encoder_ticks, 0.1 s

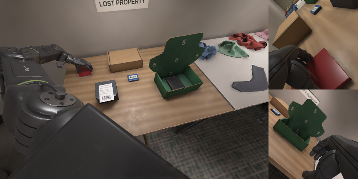R joints 70 93 -78 119 127 -32 -48, 447 -288 184, 24 28 -93, 59 71 37, 34, tips 12 16 104, 18 63 105, 3 62 105, -11 63 102, -23 64 92. L joints 44 86 -81 47 158 -66 -107, 343 643 14, 3 -2 -100, -75 66 -3, 81, tips 13 10 103, 17 -83 106, 3 -83 105, -11 -83 102, -24 -80 89. Torso joints 691. Base. Head 35 55. Camera 110 41 550, 47 32 -82, 57 -82 0
2846,3104,1158,3401,3493,1680,1496,34,12,16,104,18,63,105,3,62,105,-11,63,102,-23,64,92,2544,3026,1126,2588,3851,1302,834,81,13,10,103,17,-83,106,3,-83,105,-11,-83,102,-24,-80,89,691,0,0,2048,2442,2678

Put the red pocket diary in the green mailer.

2846,3105,1158,3401,3494,1680,1495,34,13,16,104,18,63,105,3,61,105,-11,62,102,-23,64,92,2554,3047,1134,2614,3837,1300,852,66,13,-22,106,17,-67,108,3,-74,105,-10,-77,103,-24,-80,89,691,0,0,2048,2441,2678
